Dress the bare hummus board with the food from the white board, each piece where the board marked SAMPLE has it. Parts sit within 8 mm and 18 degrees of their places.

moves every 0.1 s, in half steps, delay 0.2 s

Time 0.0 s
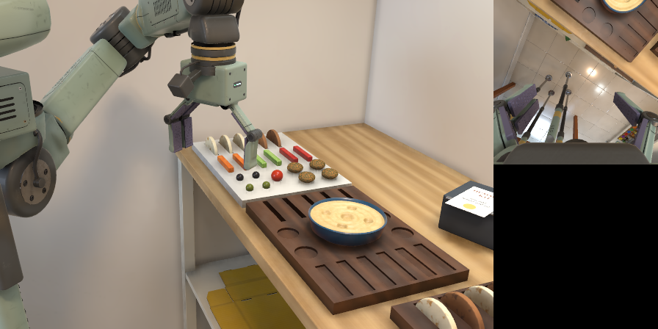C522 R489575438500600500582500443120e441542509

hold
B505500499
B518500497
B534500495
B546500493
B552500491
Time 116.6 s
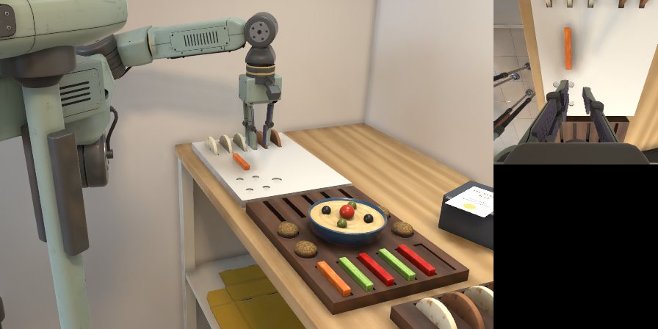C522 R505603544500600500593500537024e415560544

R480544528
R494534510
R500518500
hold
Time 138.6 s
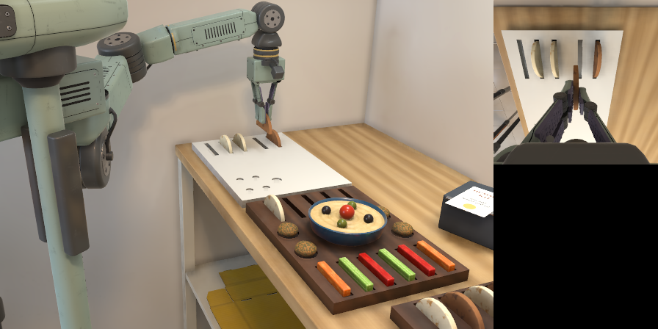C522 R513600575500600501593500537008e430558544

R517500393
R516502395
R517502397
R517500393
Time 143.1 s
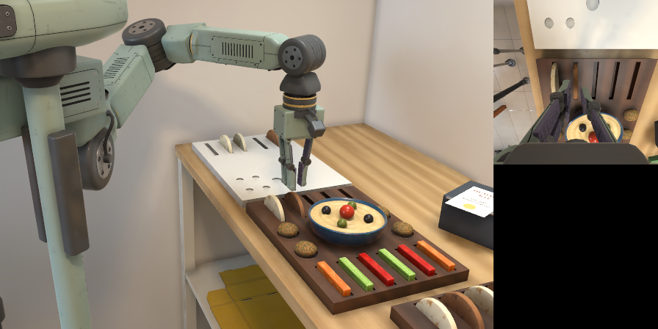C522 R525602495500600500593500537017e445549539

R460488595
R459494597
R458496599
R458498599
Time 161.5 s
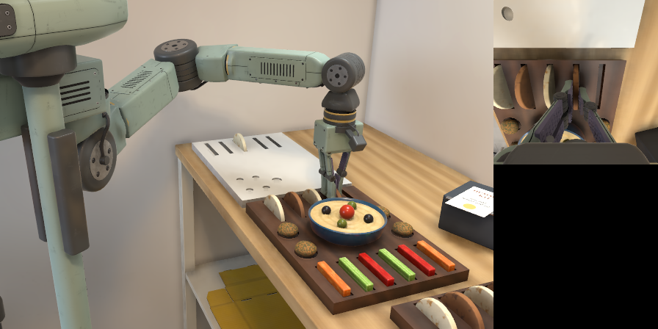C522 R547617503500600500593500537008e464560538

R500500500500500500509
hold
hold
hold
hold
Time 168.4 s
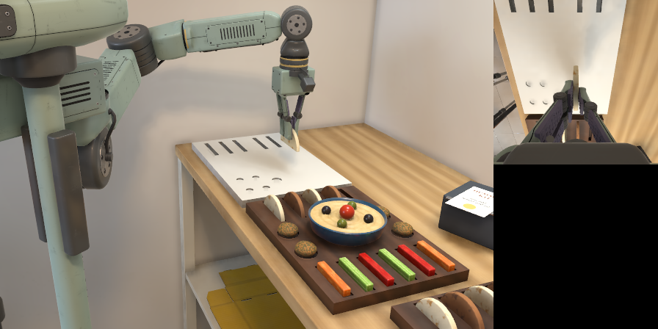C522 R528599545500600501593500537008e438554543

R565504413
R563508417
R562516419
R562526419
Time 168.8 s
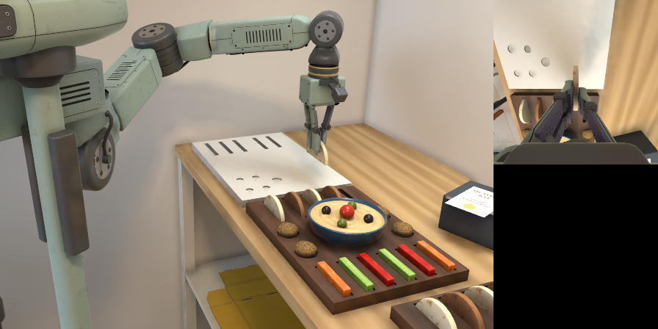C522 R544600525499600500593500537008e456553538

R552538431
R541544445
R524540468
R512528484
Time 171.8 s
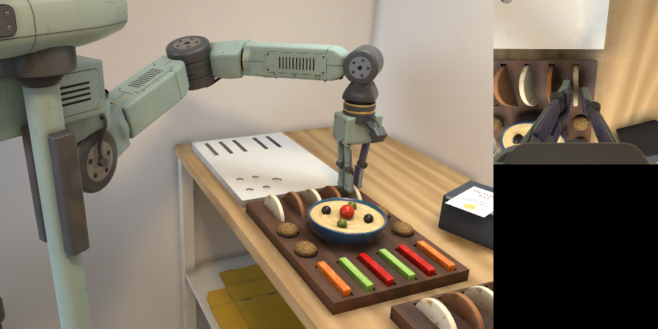C522 R557612507500600500593500537017e471558533

R493406463500500500540
R490416444500500500540
R487428433500500500540
R485448425500500500540
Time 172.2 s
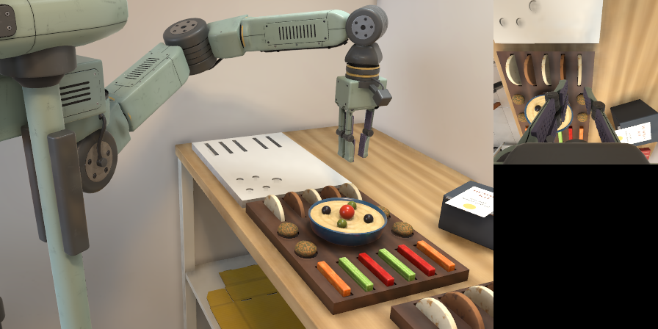C522 R556592501500600500593500537032e471549530

R486468428499500502540
R488484443499500502540
R492494464500500500540
R496500483500500500540
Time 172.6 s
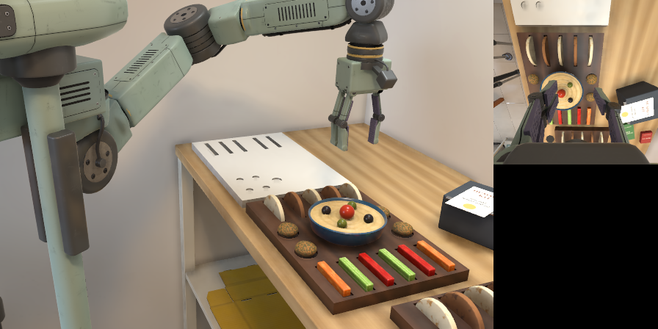C522 R552582485500600500593500537071e474541524

R500500496500500500540
hold
R499500502
hold
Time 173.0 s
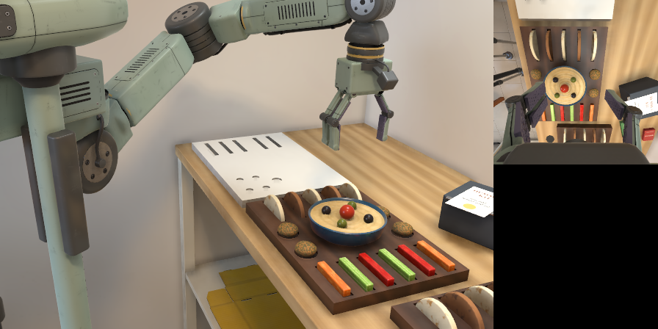C522 R552581483500600501593500537102e474541523

hold
hold
hold
hold
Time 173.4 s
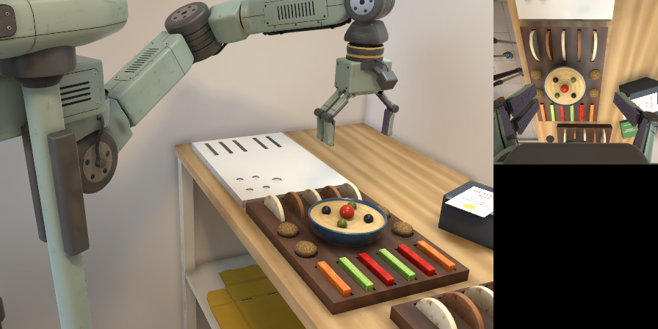C522 R552581483500600500593500537120e474541523

hold
hold
hold
hold
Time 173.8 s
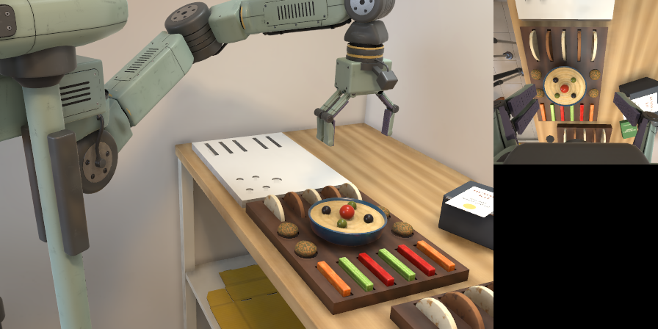C522 R552581483500600500593500537120e474541523

hold
hold
hold
hold
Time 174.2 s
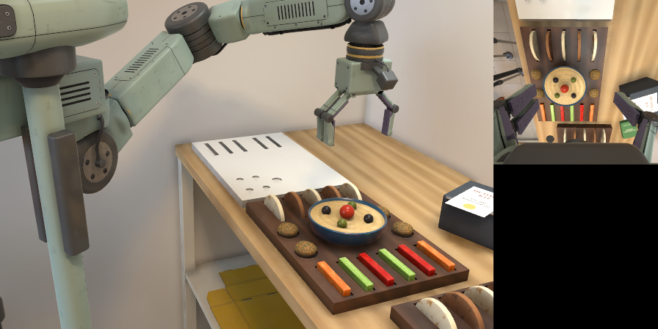C522 R552581483500600500593500537120e474541523

done
